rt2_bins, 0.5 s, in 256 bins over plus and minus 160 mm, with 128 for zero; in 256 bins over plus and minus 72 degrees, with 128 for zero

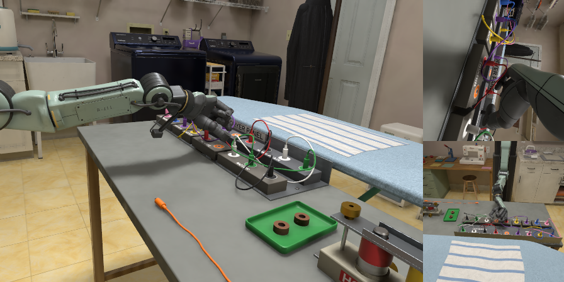R 688 -56 71, 71 -48 -51, 59 80 7, 26, tips 22 25 129, 22 88 130, 8 52 90, -13 49 80. Base. Camera 183 -773 329, 50 81 -31, 86 -50 6

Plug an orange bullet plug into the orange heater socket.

0 46 63 119 162 171 105 196 128 128 128 128 128 128 128 128 128 128 128 128 128 128 128
